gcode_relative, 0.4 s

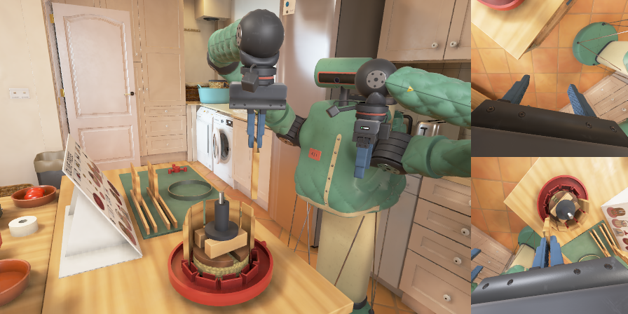R 744 230 336, -6 -7 -100, 78 -62 0, 6. L 492 344 261, 0 0 -100, -94 -34 0, 76. Base. Camera 1150 674 476, -60 -75 -28, -79 62 2

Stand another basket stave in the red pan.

T1 G91 G1 X-0.5 Y7.6 Z-101.8 A-0.1 B0.2 C-0.4 S0.0
T2 G91 G1 X0.8 Y-1.3 Z0.1
